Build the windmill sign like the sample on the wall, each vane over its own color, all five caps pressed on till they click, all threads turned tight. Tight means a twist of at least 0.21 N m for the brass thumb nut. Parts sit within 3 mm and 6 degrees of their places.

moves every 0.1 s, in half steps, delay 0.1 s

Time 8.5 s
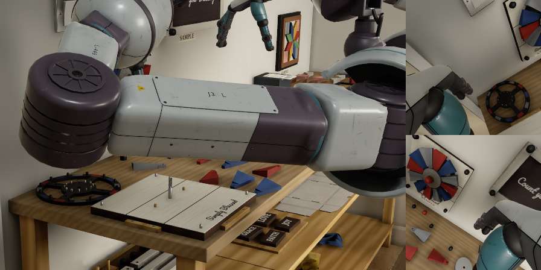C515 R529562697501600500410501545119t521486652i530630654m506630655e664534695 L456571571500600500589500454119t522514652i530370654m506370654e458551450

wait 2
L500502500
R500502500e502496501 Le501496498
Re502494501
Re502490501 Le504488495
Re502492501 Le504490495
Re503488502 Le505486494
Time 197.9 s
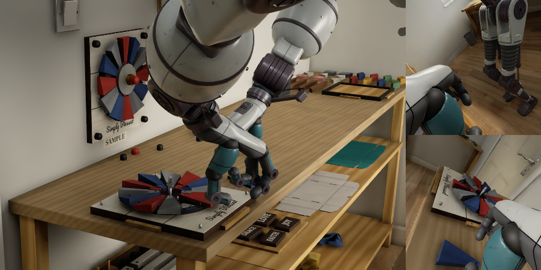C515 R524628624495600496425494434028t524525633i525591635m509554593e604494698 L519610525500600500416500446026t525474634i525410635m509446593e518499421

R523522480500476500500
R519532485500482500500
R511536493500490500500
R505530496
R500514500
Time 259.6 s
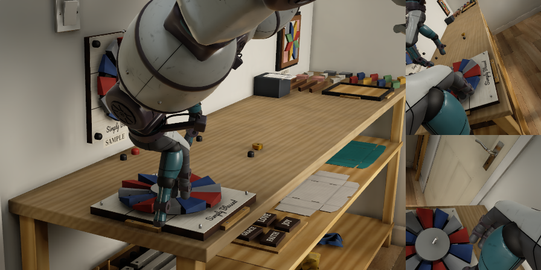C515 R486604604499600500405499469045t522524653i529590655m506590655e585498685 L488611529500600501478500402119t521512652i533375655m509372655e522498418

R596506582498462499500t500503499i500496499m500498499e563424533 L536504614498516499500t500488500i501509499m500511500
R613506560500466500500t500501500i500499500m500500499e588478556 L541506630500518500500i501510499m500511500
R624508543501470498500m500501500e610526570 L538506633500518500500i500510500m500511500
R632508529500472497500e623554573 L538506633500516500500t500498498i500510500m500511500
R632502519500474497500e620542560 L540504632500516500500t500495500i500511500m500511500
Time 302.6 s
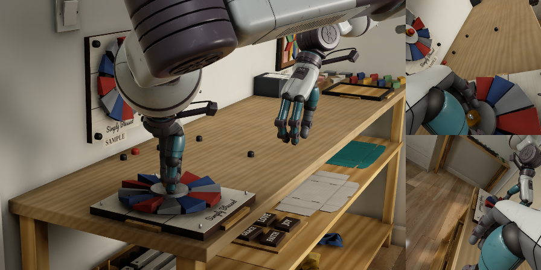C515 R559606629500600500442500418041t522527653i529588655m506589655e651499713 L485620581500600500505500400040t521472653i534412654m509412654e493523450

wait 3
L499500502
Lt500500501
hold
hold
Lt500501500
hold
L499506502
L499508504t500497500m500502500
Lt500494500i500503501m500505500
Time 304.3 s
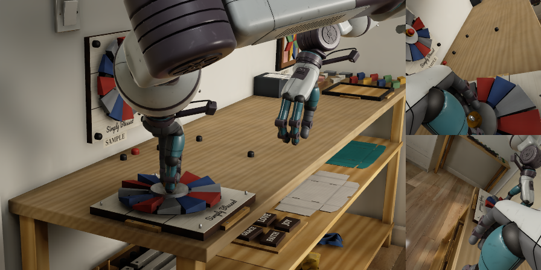C515 R559606628500600500442500418041t522527653i529588655m506589655e651499713 L485620582500600500505500400032t521469654i534416655m509418654e492523451

Lt500495500i500497500m501500500
Lt500494500
Lt500494500m500499500
Lt500492499
Lt500491499i500499500
hold
Lt500492499
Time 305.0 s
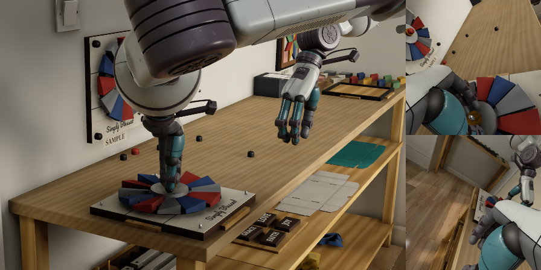C515 R559606628500600500442500418041t522527653i529588655m506589655e651499713 L485620582500600499505499400027t521465654i534415654m509419655e492523451

Lt501493498i499502500m500503499
Lt502482495i499507499m500509497
Lt503472490i499512497m499513494
Lt503470489i499511497m499514494
L500508503502504501500t503470489i499509497m499515494
L500508503502522501500
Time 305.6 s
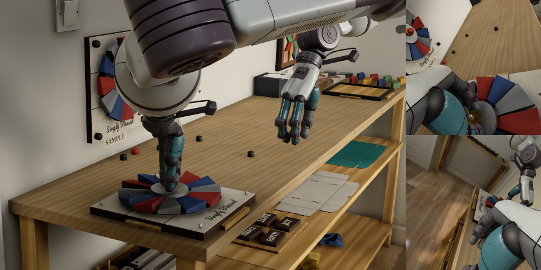C515 R559606628500600500442500418041t522527653i529588655m506589655e651499713 L485620582500600499504499400020t521461653i533421653m509421654e492523451

L499508502501540498500e488496519
L499508502501550498500
L499508502501554498500
L500508503503558500500
L500506503501558498500
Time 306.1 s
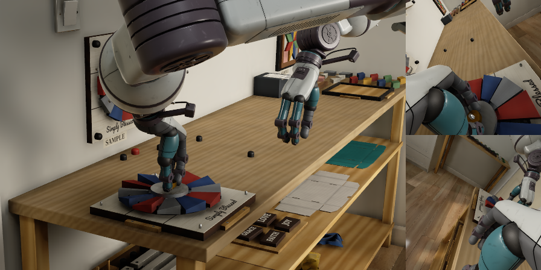C515 R559606629500600500442500418041t522527653i529588655m506589655e651499713 L485620582500600499468499405019t524460653i533421653m509421654e490523454

L502506504501558498500t498472490
L502506504500556500500
L503506502500538500500
hold
L503506502501504498500
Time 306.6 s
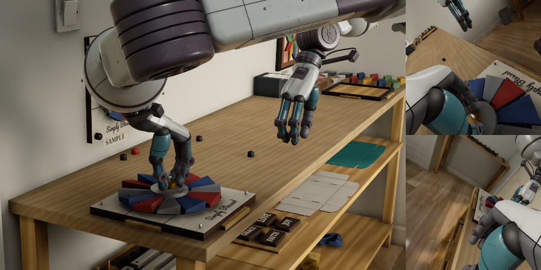C515 R559606629500600500442500418041t522527653i529588655m506589655e651499713 L484620582500600499433499426019t524461653i533420653m509422654e486527462

hold
Lt497472490
Lt497477492i499507498m500511496
Lt499491498i500503500m500504499
Lt500501500i500499500m499500500
Lm500499500
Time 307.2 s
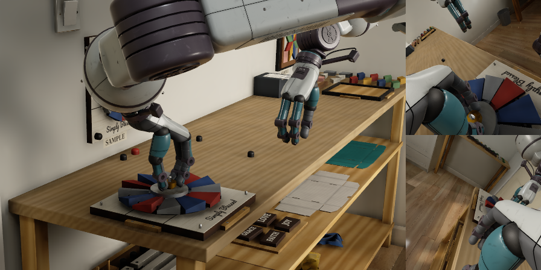C515 R559606628500600500442500418041t522527653i529588655m506589655e651499713 L484620582500600499433499426020t524461653i533420653m509421654e486527463

Li500499500
Lt500500499i500499500m500498500
Lt500501500i500497500m500497500
Lt499507500i500493500m500493500
Lt498509500i500493501m500492500
Lt497510500i500495501m500493500
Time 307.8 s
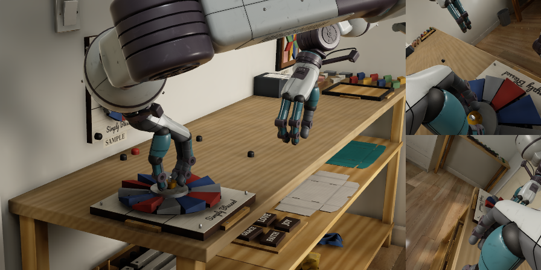C515 R559606629500600500442500418041t522527653i529588655m506589655e651499713 L485620582500600500433500426028t524465653i533416653m509418654e486527463

L498506499500498500500t497509501m500495501
L498502499500474500500t497506501e506488482
L500498497500446500500t498503501
L501496496500430500500t500497500m500501500
L502496497502432501500t501491499i500502500m500504499
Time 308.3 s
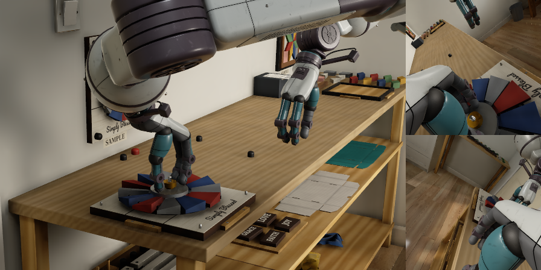C515 R559606629500600500442500418041t522527653i529588655m506589655e651499713 L485620582500600499446499416044t520475654i533412654m509410655e487525460

L501498498502438501500t502487498i500505499m500506498
L501500498502440501500t501500500i500501500m500501500
L502502501502446501500t500504501
L502506501502466501500
L500510500502486501500
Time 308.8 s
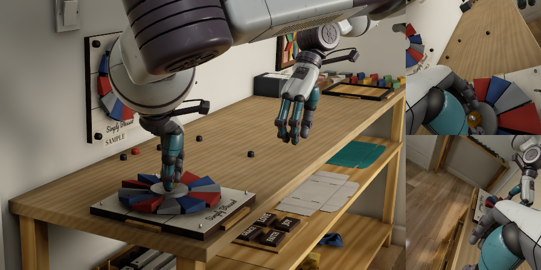C515 R559606629500600500442500418041t522527653i529588655m506589655e651499713 L485619582500600499498499400035t522469653i533414654m509414654e492522451

L500510500
hold
Lt500501500
hold
hold
hold
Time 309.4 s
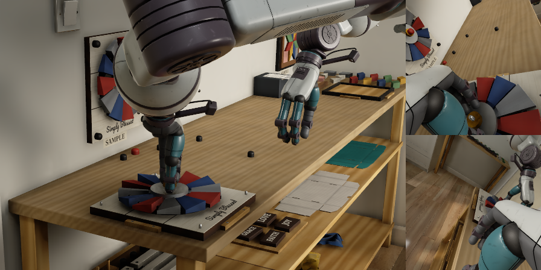C515 R559606629500600500442500418041t522527653i529588655m506589655e651499713 L485620582500600499505499400038t521471653i533413654m509413654e492523451

L500508497t500498500i500500501m500501500
Lt500495500i500504500m500505500
hold
L501508498t500494500i500506500m500505500
Lt500494500i500505500m500505500
Li500499500m500505500
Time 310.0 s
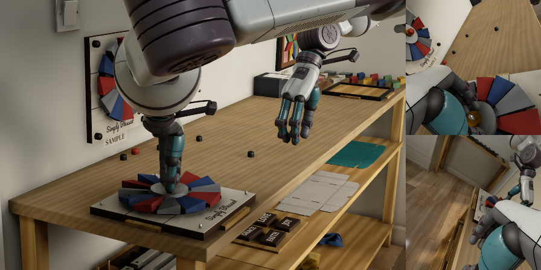C515 R559606628500600500442500418041t522527653i529588655m506589655e651499713 L485620582500600499505499400030t521468654i533418655m509419654e492522451

Lt500493499i500498500m500501500
Lt500492499m500499500
Lt500492499
hold
Lt501498500i500501500m500501500
